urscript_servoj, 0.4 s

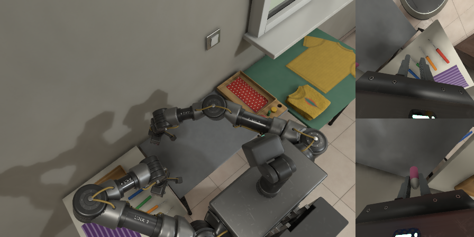R joints 94 -20 -112 46 -60 10 121, 623 136 860, 23 19 -96, -65 76 0, 21. L joints 121 38 -119 144 -65 7 -133, 359 254 933, 0 0 -100, -59 81 0, 26. Torso joints 674. Base. Camera -7 277 2083, 46 -22 -86, -60 -79 -12
servoj([1.6481, -0.3456, -1.9488, 0.8113, -1.0501, 0.1783, 2.1194]) # right
rq_move(205) # right
servoj([2.1164, 0.6590, -2.0804, 2.5096, -1.1425, 0.1309, -2.3172]) # left
rq_move(195) # left
set_torso([0.674])
set_base([0.000, 0.000, 0.0000])

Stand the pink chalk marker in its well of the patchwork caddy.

servoj([1.7384, -0.0843, -1.8507, 1.2797, -1.1019, 0.0549, 2.2704]) # right
rq_move(255) # right
servoj([2.1177, 0.6594, -2.0801, 2.5108, -1.1426, 0.1315, -2.3163]) # left
set_base([0.000, 0.000, 0.0003])
